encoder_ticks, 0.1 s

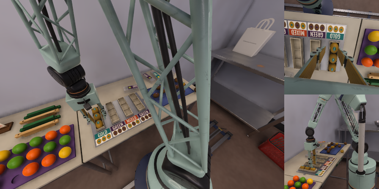R joints -31 18 135 0 27 34, 459 259 955, 0 0 -100, 5 100 0, 57. Torso joints 63. Base. Head -30 46. Camera 50 171 1493, 60 -35 -72, -50 -87 0
1693,2257,3582,2044,2352,2440,57,63,0,0,2048,1708,2572

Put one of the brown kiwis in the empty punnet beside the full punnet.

1745,2224,3593,2046,2375,2469,57,63,0,0,2048,1708,2572
